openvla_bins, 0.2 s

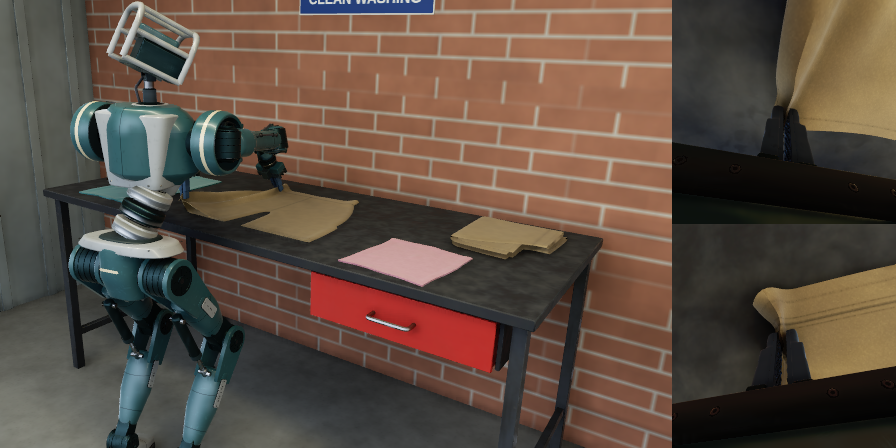R -228 -145 2368, 25 72 65, 83 18 -52, 8. L -535 -103 2102, -3 96 29, 83 18 -52, 4. Base. Camera 1377, 3 -96 -29

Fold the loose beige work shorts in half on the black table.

129 122 125 128 128 128 14 133 110 120 128 128 128 0 128 128 128
